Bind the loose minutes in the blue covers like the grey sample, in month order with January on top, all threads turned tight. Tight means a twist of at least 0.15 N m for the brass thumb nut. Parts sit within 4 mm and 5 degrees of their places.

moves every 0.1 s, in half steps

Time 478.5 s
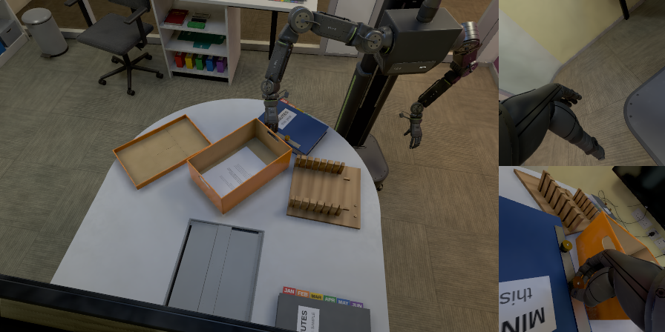C555 R534774496500600500508500400015t512525604i519553605m506551604r492533549l482533545e556668548 L744852544500600500491500600081t513510603i518411604m503410605r489410602l476412586e779744580

R503498498500528500500
R503498498500534500500t503525490i499489496m499491496l500501499
R502498499500536500500t504527489i499488496m499490496r500501499l500501499
R502498499500536500500t506528487i498488495m499489495
R502498499500536500500l500501499
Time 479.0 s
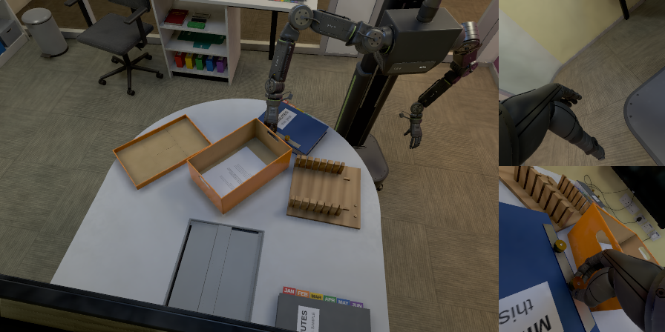C555 R534774496500600500487500401014t510525604i520552604m506552604r492535548l482535543e556669554 L744852544500600500491500600081t513510603i518411604m503410605r489410602l476412586e779744580

R502498499500536500500r499501499
R502498499500536500500
R502498499500536500500
R502498499500536500500t509528488
R502498499500536500500e516562566
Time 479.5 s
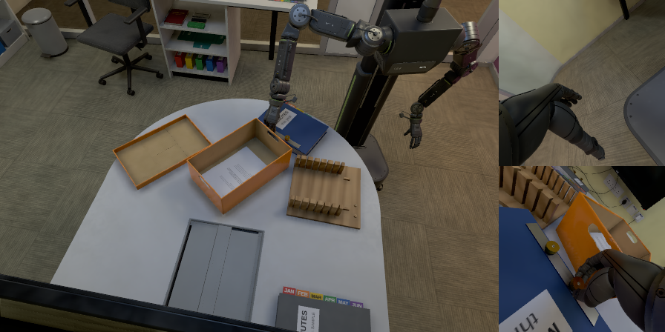C555 R534774496500600500465500406014t509525603i520552604m506552604r491536547l482535543e558677566 L744852544500600500491500600081t513510603i518411604m503410605r489410602l476412586e779744580

R502498499500536500500
R502498499500536500500
R500498497500536500500
R500498497500536500500
R500498497500536500500
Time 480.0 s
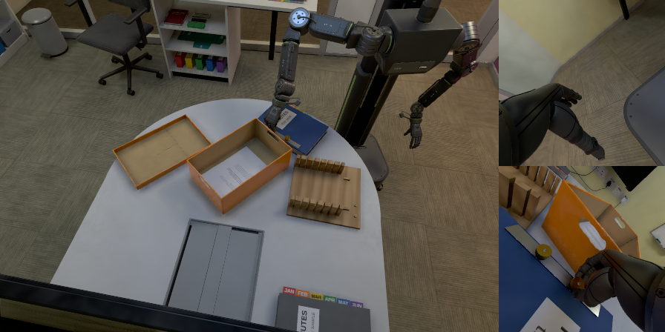C555 R534774496500600500444500417014t510525604i520553604m506552604r491536547l482535543e560687575 L744852544500600500491500600081t513510603i518411604m503410605r489410602l476412586e779744580

R499498498500536500500t510528487
R499498498500536500500
R499498498500536500500
R500498497500536500500e505536504
R500498497500536500500
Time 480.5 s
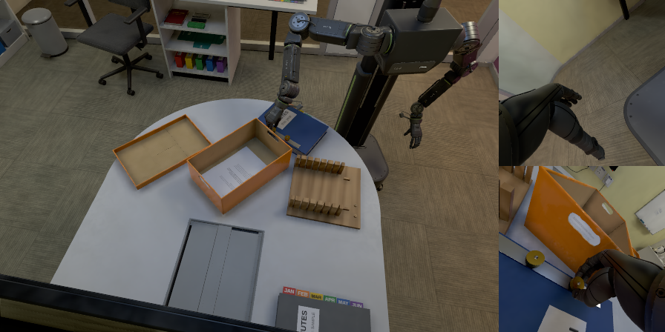C555 R534774496500600500426500433014t510525604i520553604m506552604r491536547l482535543e562694577 L744852544500600500491500600081t513510603i518411604m503410605r489410602l476412586e779744580

R499498498500536500500
R499498498500536500500t511529487i498487496m498488495
R499498498500530500500
R499498498500522500500
R499498498501516502500
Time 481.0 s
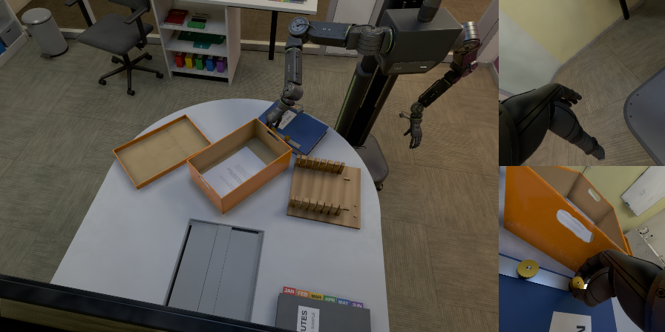C555 R534774496500600500414500450014t510525604i520552605m504551604r491536547l482535543e562698576 L744852544500600500491500600081t513510603i518411604m503410605r489410602l476412586e779744580

R499498498501514502500
R500498497501514502500t512528487i498487495m500490496
R500498497500512500500
R499498498500512500500
R499500498500512500500
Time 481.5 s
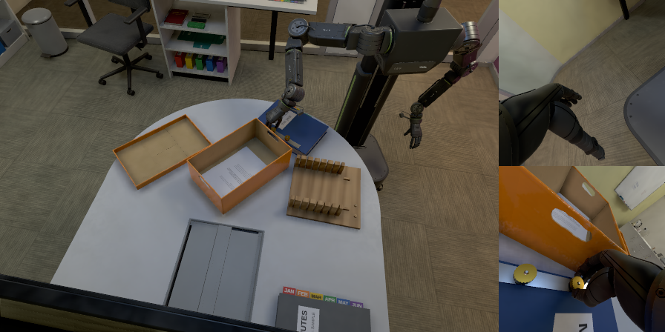C555 R534774496500600500410500457014t511525604i521552605m505551605r491536547l482535543e562699575 L744852544500600500491500600081t513510603i518411604m503410605r489410602l476412586e779744580

R499500498500512500500
R500500497500512500500t512527488i497488495m500491496
R500498497500512500500
R500498497500514500500
R500498497500514500500
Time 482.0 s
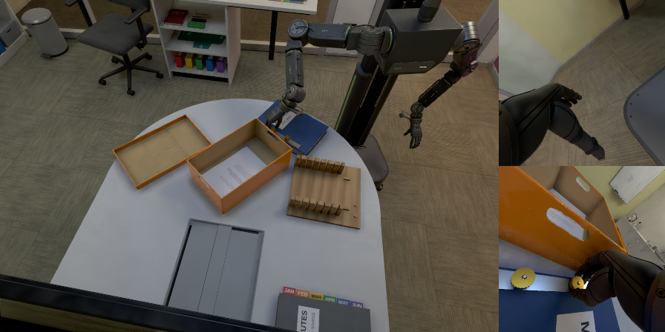C555 R534774496500600500407500464014t511525604i520552605m505551605r491536547l482535543e561700574 L744852544500600500491500600081t513510603i518411604m503410605r489410602l476412586e779744580

R500498497500514500500
R500498497500512500500
R500498497500512500500
R500498497500512500500t512528487i497487494m500490495
R499498498501514502500
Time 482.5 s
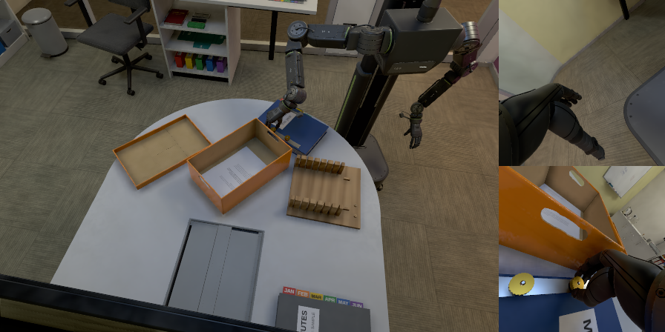C555 R534774496500600500404500472014t511525604i520553604m505551605r491536547l482535543e561701573 L744852544500600500491500600081t513510603i518411604m503410605r489410602l476412586e779744580

R499498498501520502500
R500498497500526500500e488492474
R500498497500524500500t512529486i498486495
R500498497500520500500e487482477
R500498497500516500500
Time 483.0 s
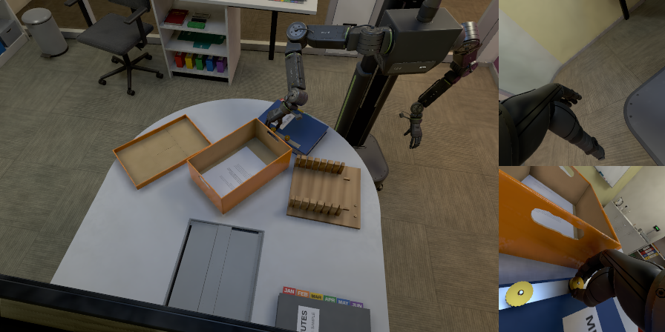C555 R534774497500600500401500485014t512525604i519553604m506551604r491536547l482535543e559700570 L744852544500600500491500600081t513510603i518411604m503410605r489410602l476412586e779744580

R500498497500514500500e490484480
R499498496500514500500
R499498496500514500500
R499498496500514500500e491488479
R499498498500514500500
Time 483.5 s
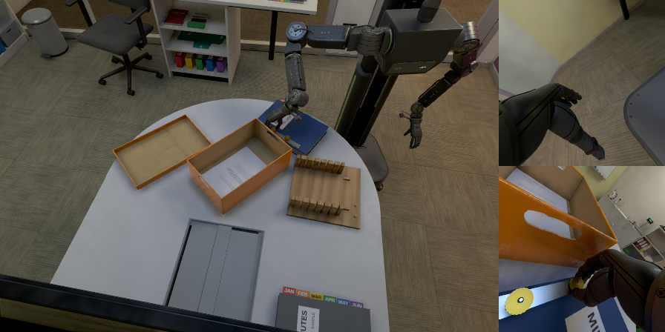C555 R534774497500600500400500494014t512525604i519553604m506551604r491536547l482535543e558698567 L744852544500600500491500600081t513510603i518411604m503410605r489410602l476412586e779744580

R499498498500512500500
R502500499500498500500e501500504
Re502504506
hold
hold
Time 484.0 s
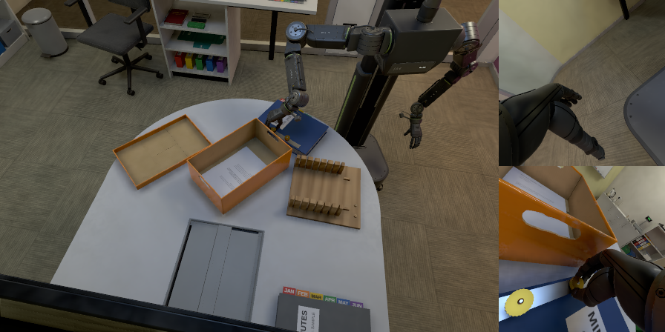C555 R534774497500600500400500494014t512525604i519553604m506551604r491536547l482535543e558698567 L744852544500600500491500600081t513510603i518411604m503410605r489410602l476412586e779744580

hold
R499498496500488500500e500490503
R498498494500476500500e498478501
R498498494500476500500
hold
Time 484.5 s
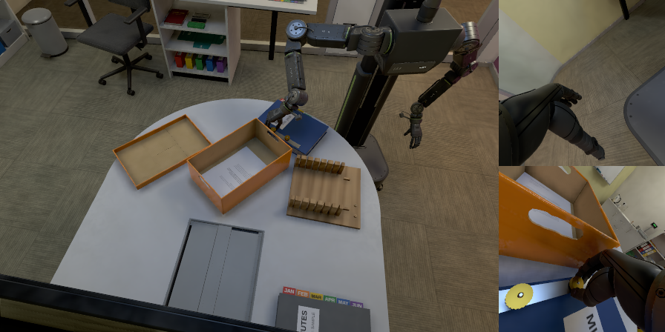C555 R534774497500600500401500485014t513525604i519553604m506551604r491536547l482535543e558696567 L744852544500600500491500600081t513510603i518411604m503410605r489410602l476412586e779744580

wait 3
R500500497
hold
hold
Ri499485494m499491497
R502500499500500500500
hold
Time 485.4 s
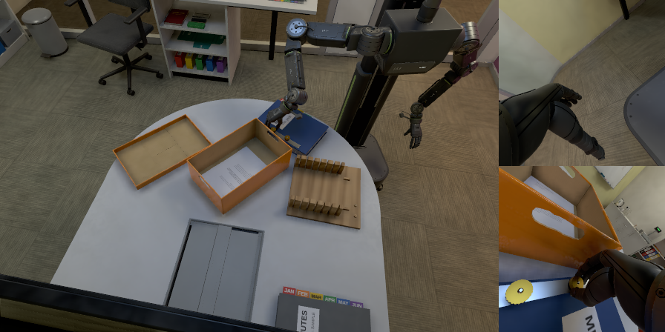C555 R534774497500600500402500482014t514525604i520553604m505551605r491536547l482535543e558695568 L744852544500600500491500600081t513510603i518411604m503410605r489410602l476412586e779744580

R500500497t508529487
hold
Rt508527488m500492496
Rt504514496i499493498m500496499
Rt501500500i500501500m499500500
Rt500499500m500501500
Rt501499500i500502500m500502500
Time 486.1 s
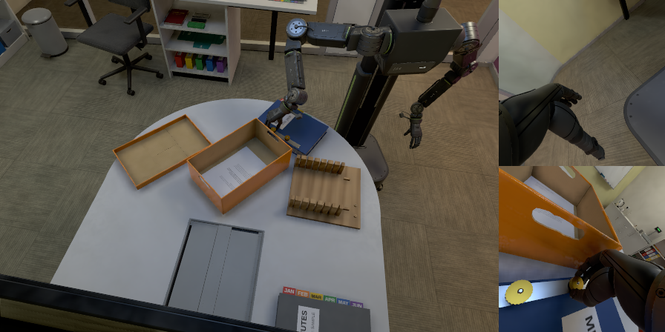C555 R534774497500600500402500482018t513523604i520555605m505552605r491536547l482535543e558695568 L744852544500600500491500600081t513510603i518411604m503410605r489410602l476412586e779744580

Rt501499500i500502500m500502500
Rt501498499i500503500m500503500
Rt501494500i500507501m500508500r500498502l500499501
Rt500494500i500505500r500498505l501498504
Rt499497500i500503500m500506500r500499504l500499503
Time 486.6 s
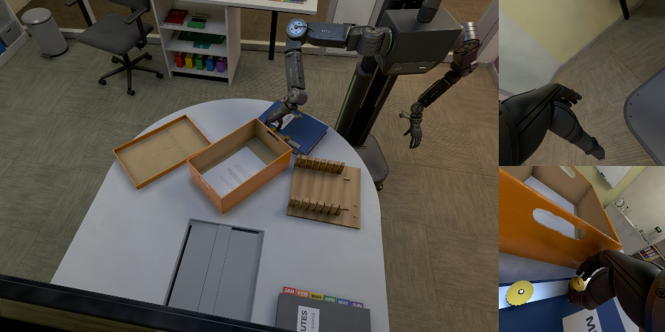C555 R534774496500600500402500482031t514517604i520561605m505560605r491534550l482534545e558695568 L744852544500600500491500600081t513510603i518411604m503410605r489410602l476412586e779744580

Rt499499500r500500503l500499505
R502486499500498500500
R504466495500494500500r500500502l501499503
R507460490500482500500
R515470486500470500500r500500502
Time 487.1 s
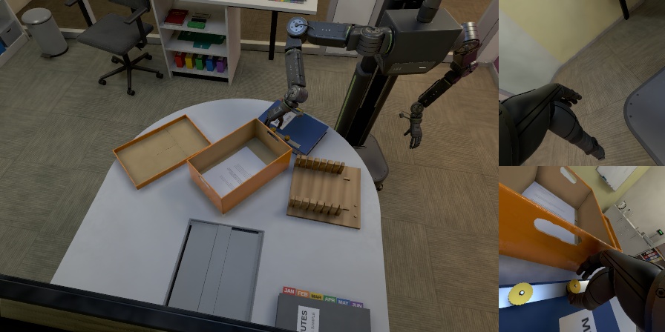C555 R534770496500600500403500477033t513516604i520561605m505562605r491534553l482533549e558694569 L744852544500600500491500600081t513510603i518411604m503410605r489410602l476412586e779744580

R519484483501458502500r500500502l500500501
R523494480500452500500
R523498480500448500500
R523498480500448500500r500500501e504488512
R524498482498448501500e504486512
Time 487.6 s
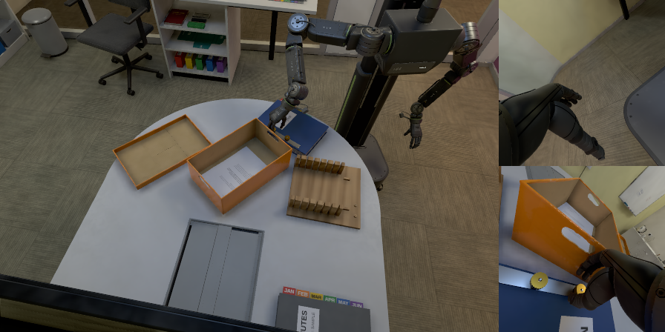C555 R538769492500600501415500448033t513516604i520561605m505562605r491534555l482533550e559691571 L744852544500600500491500600081t513510603i518411604m503410605r489410602l476412586e779744580

R524498482498448501500e503490508
R524498482500446500500
R524498482500448500500
R524498482500448500500
R524500482499448498500
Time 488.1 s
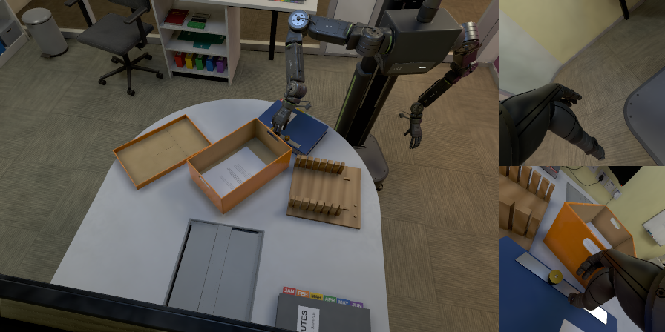C555 R543769488500600500438500422033t513516604i520561605m505562605r491534556l482533550e559688572 L744852544500600500491500600081t513510603i518411604m503410605r489410602l476412586e779745580

R524500482499448498500
R523498480500448500500
R523498480498448501500
R523498480498448501500
R524500482500448500500
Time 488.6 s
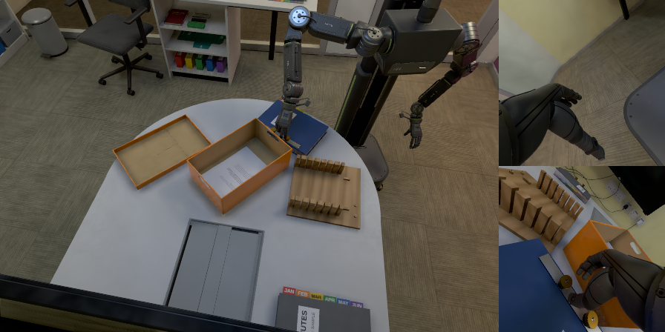C555 R547769485500600500469500405033t513516604i520561605m505562605r491534556l482533550e558680567 L744852544500600500491500600081t513510603i518411604m503410605r489410602l476412586e779744580

R522502483500450500500
R519514485500460500500
R514530489499474498500
R508534494499486498500
hold
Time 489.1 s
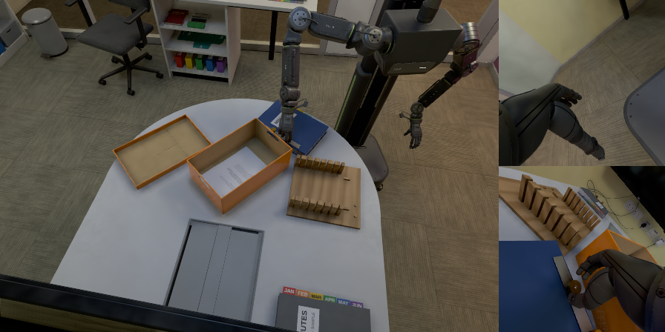C555 R550773482500600500490500400033t513516604i520561605m505562605r491534556l482533550e556675557 L744852544500600500491500600081t513510603i518411604m503410605r489410602l476412586e779745580

R502512499
hold
hold
hold
R501500504t499503500i500498500m500497500
R502500506t499508500i500492500m500492500
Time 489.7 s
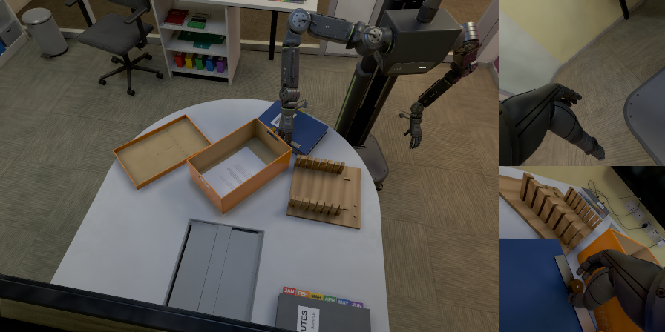C555 R550774482500600500491500400031t513517604i520561605m505561605r491534556l482533550e555676556 L744852544500600500491500600081t513510603i518411604m503410605r489410602l476412586e779744580

R503500508t500511500i500489500m500489500
Rt500503500i500498500m500499500
R501500502t501509497i499500499m500500498r500500498l500500498
Rt502519493i498495497m500495496l501500498
Rt503526489i498490496m500490495r500500497
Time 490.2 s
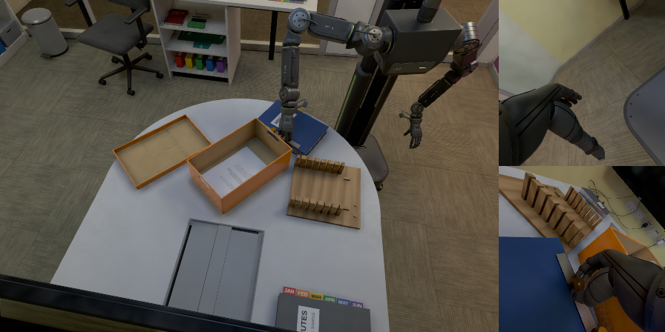C555 R550774484500600500491500400017t513525603i520555604m505554603r491534554l482533549e555676557 L744852544500600500491500600081t513510603i518411604m503410605r489410602l476412586e779744580

Rl501501498
Rt503527489i498487496m500488496r500500498l501500498
Ri498486496r500500498l500500498
Rr500500498l500500498
R503498498501502502500t503527488r500500498l500500498
R502498499501510502500
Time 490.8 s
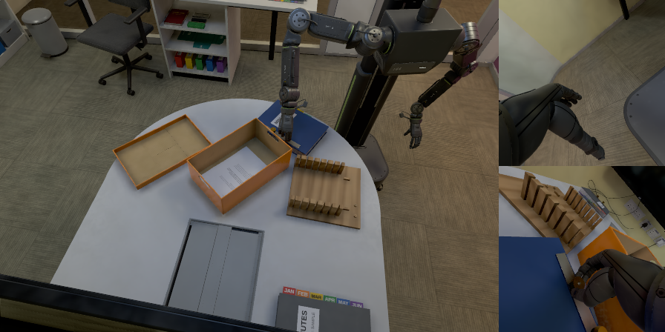C555 R550774484500600500490500400015t512525604i519554605m506552604r492534550l482533545e555676557 L744852544500600500491500600081t513510603i518411604m503410605r489410602l476412586e779744580

R502498499500520500500r500501498l500501498
R502498499500528500500
R502498499500532500500e508558547
R500498497498534501500t504525490i499489496m499490496r500501499l500501499
R500500497498536501500t505523491i499490497m499491496r500501499
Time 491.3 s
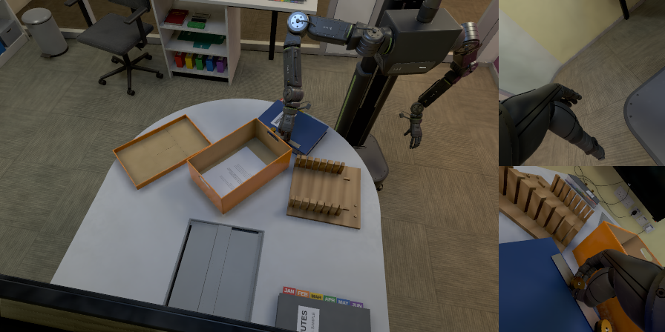C555 R550774484500600500472500404015t510525604i520553604m506553604r492535548l482535543e557685565 L744852544500600500491500600081t513510603i518411604m503410605r489410602l476412586e779745580

R500500497500536500500t506525490m499490496
R500498497500536500500t507528488i498488496m499489495r500501499
R500498497500534500500
R499498498500534500500
R499498498500534500500t509528488
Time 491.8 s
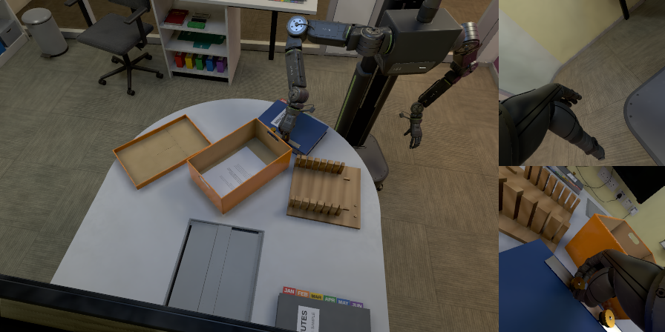C555 R550774484500600500451500413014t509526603i520552605m505552604r492536547l482535543e558692569 L744852544500600500491500600081t513510603i518411604m503410605r489410602l476412586e779745580

R499498498500534500500
R499498498500528500500
R499498498500522500500
R499500498501516502500
R499500498501514502500
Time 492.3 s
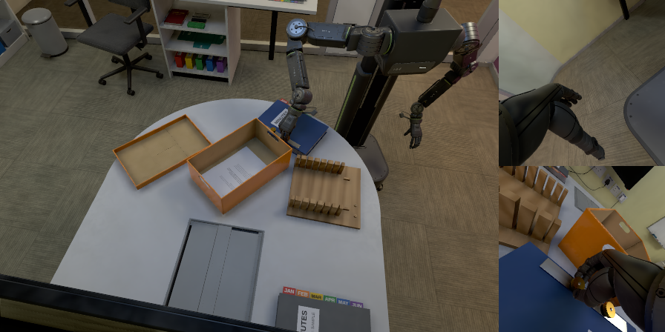C555 R550774484500600500437500422014t509526603i520552605m505552604r492536547l482535543e558695569 L744852544500600500491500600081t513510603i518411604m503410605r489410602l476412586e779745580

R499498498500512500500t510528488m500488495
R499498498500514500500
R499498498500520500500
R499500498500526500500t511528487m499488494
R500500500500532500500
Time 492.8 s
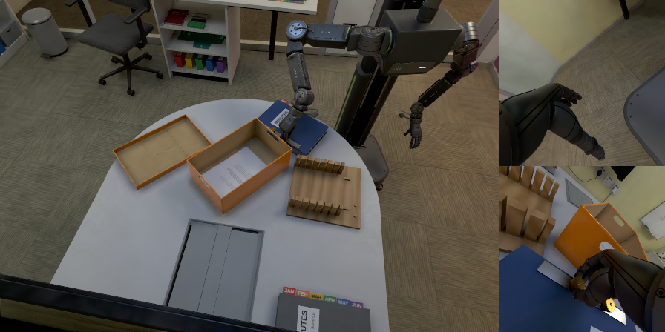C555 R550774484500600500429500430014t510525604i520552605m505552604r492536547l482535543e558697568 L744852544500600500491500600081t513510603i518411604m503410605r489410602l476412586e779745580

R500500500500534500500
R499498498501534502500
R499498498501534502500e490494470
R499498498500536500500e487482460
R499498498500536500500e484472457
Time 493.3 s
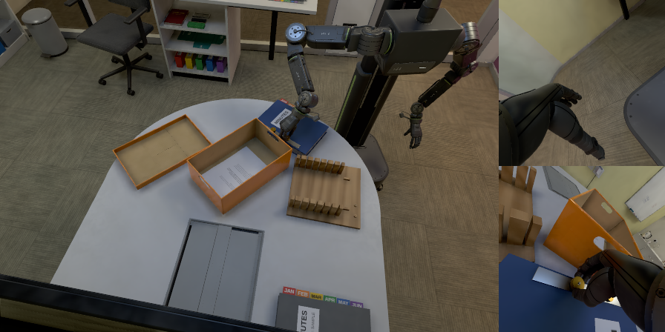C555 R550774484500600500415500448014t510525604i520552605m505552604r492536547l482535543e557697564 L744852544500600500491500600081t513510603i518411604m503410605r489410602l476412586e779744580

R499498498500536500500
R500500497500534500500t511528487i497488495e487478457
R500500497500528500500
R499500498501522502500e492484466
R500498500503518500500
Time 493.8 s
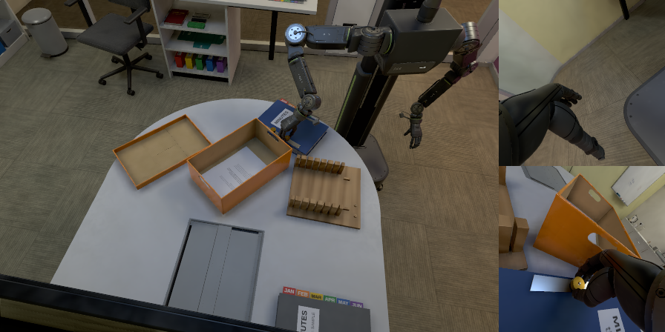C555 R550774484500600499406499465014t510525604i519553604m505552604r492536547l482535543e555694557 L744852544500600500491500600081t513510603i518411604m503410605r489410602l476412586e779744580

R500498500503514500500
R499498498500514500500t512529487e497492482
R500498500500512500500
hold
hold
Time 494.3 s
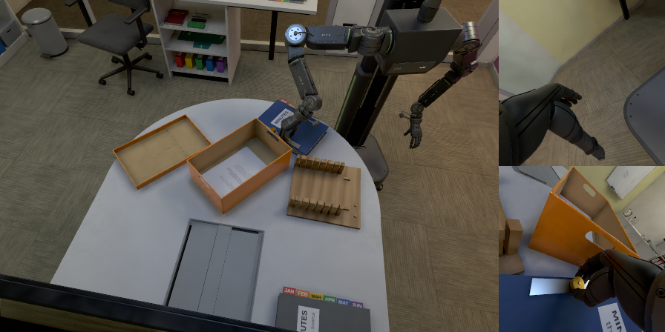C555 R550774484500600500404500472014t511525604i519553604m505552604r492536547l482535543e554692554 L744852544500600500491500600081t513510603i518411604m503410605r489410602l476412586e779744580

hold
hold
R500500497500488500500e499488498
R499498496500478500500
R499498496500476500500
hold
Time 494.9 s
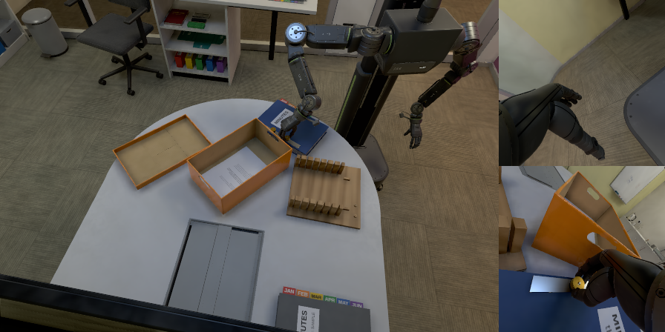C555 R550774484500600500407500464015t512525604i519553604m505551604r492536547l482535543e554691554 L744852544500600500491500600081t513510603i518411604m503410605r489410602l476412586e779744580

hold
hold
Rm500490495
hold
R502500499
hold
hold
hold
R502500499
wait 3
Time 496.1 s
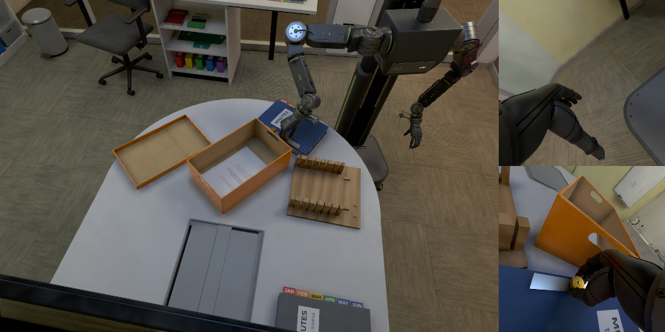C555 R550774484500600500408500461015t513525604i519553605m505551604r492536547l482535543e554690555 L744852544500600500491500600081t513510603i518411604m503410605r489410602l476412586e779744580

Rt509528488i499488496
Rt504514496i500494498m500495498
Rt500499500i499500500m500500501
Ri499501500m500501500
Rt501499500i499502500m500501500
Rt501499500i500502500m500502499
Rt501498500i500503500m500503500
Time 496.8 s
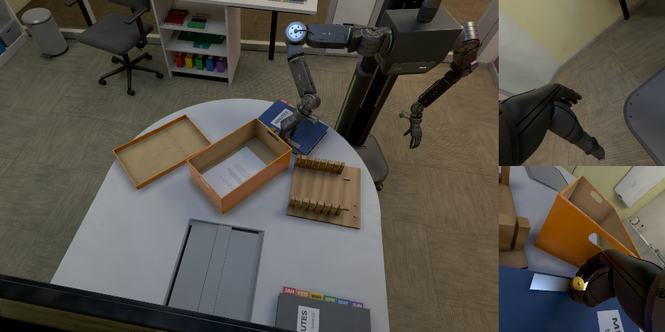C555 R550774484500600500408500461020t512522604i519556605m505554604r492536547l482535543e554690555 L744852544500600500491500600081t513510603i518411604m503410605r489410602l476412586e779744580

Rt501493500i501506501m500508501r500498502l500498502
Rt501494500r500498505l500498504
Rt500497500i501503500r500499504l500499503
Rl501500502
R500498500500492500500r500500502l501500501
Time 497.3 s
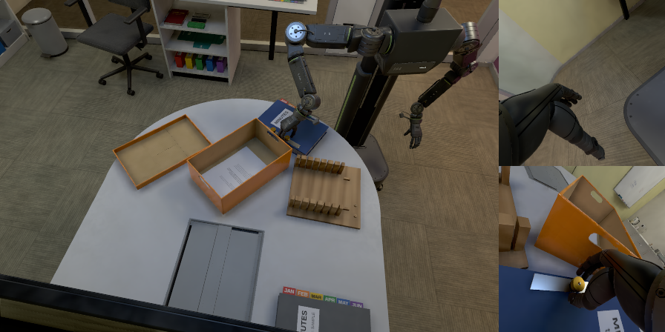C555 R550774484500600500408500461032t513517604i520561605m505561605r492534551l482533546e554690555 L744852544500600500491500600081t513510603i518411604m503410605r489410602l476412586e779744580

R500498497500478500500l500500501
R499498496500466500500r500500502l500500501
R502496496500456500500r500500502l500500501
R500496497500452500500l500500501
R502498499500450500500r500500502l500500501
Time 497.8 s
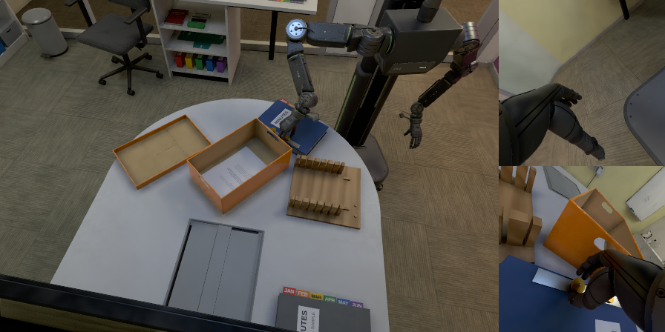C555 R550774483500600500418500443032t513517604i520561605m505561605r492534554l482533548e555689558 L744852544500600500491500600081t513510603i518411604m503410605r489410602l476412586e779744580

R502498499500448500500l500500501
R502498499498448501500l500500501
R502498499498448501500
R502498499498450501500l501500501
R502498499500450500500e503480510
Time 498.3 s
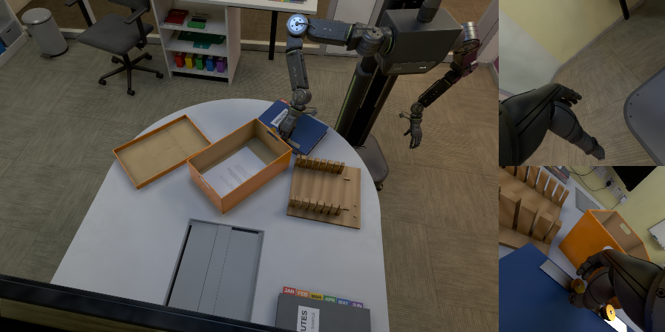C555 R550774483500600500442500419032t513517604i520561605m505561605r492534556l482533549e556685562 L744852544500600500491500600081t513510603i518411604m503410605r489410602l476412586e779744580

R502498499500450500500
R502498499500450500500
R502498499500450500500
R502498499500456500500
R502498499500464500500
